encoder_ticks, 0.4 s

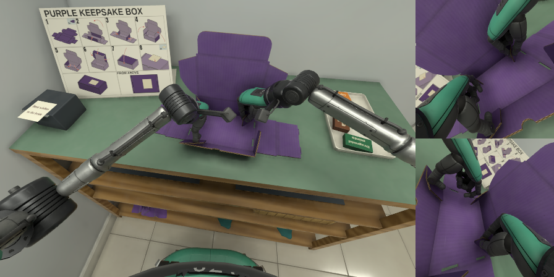R joints 55 45 -59 103 56 -55 3, 536 -98 42, 12 -1 -99, 69 72 7, 0, tips 13 42 124, 16 53 126, 6 45 62, -10 43 56, -22 42 50. L joints 38 26 -48 112 18 -86 43, 485 45 34, 0 0 -100, -99 17 0, 32, tips 16 -15 108, 16 -80 109, 6 -44 75, -10 -40 66, -21 -39 59. Torso joints 273. Base. Head 3 47. Camera 116 4 470, 61 3 -79, 5 -100 0
2669,2560,1380,3219,2681,1423,2079,0,13,42,124,16,53,126,6,45,62,-10,43,56,-22,42,50,2481,2343,1507,3328,2252,1072,2543,32,16,-15,108,16,-80,109,6,-44,75,-10,-40,66,-21,-39,59,273,0,0,2048,2080,2584

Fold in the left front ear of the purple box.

2662,2552,1371,3201,2689,1428,2068,0,18,71,110,23,21,109,6,45,62,-10,43,56,-21,41,51,2475,2345,1505,3331,2249,1073,2545,33,17,-14,108,15,-80,109,6,-44,74,-10,-40,66,-21,-39,59,273,0,0,2048,2082,2584
